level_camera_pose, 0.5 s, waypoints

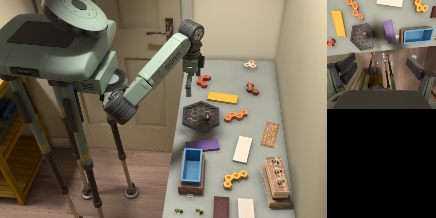R 54 953 1162, 0 100 0, -23 0 -97, 120. Base. Camera 1242, -4 68 73, 100 6 0
R514738541500600500477500403120 B500500500

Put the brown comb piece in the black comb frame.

R513738540500600500477500403120 B557581573
